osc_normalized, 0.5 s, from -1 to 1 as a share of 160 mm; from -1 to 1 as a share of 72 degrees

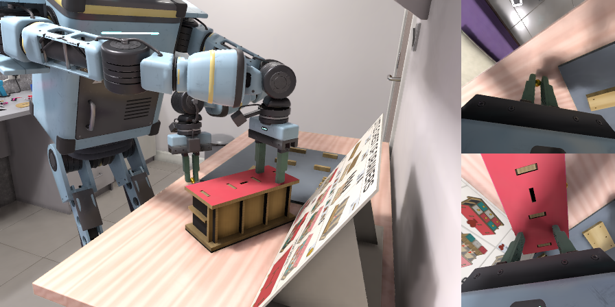R 582 72 117, 0 0 -100, -99 17 0, 57. L 330 53 31, 15 -6 -99, 39 92 0, 12. Base. Camera 1037 -539 426, -65 68 -33, 72 70 3

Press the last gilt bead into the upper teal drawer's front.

[0.000, 0.000, 0.000, 0.000, 0.000, 0.000, -0.04, 0.035, 0.012, 0.031, -0.005, -0.006, 0.004, 1.00, 0.000, 0.000, 0.000]
